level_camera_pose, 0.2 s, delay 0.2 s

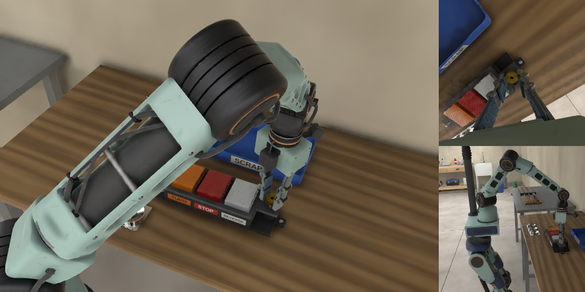R 148 716 606, -1 100 1, 68 1 -73, 26. Base. Camera 1660, 3 68 73, 100 -4 0
R537679402499600501568501427026 B500500500

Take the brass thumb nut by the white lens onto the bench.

R538675402500600501566501425000
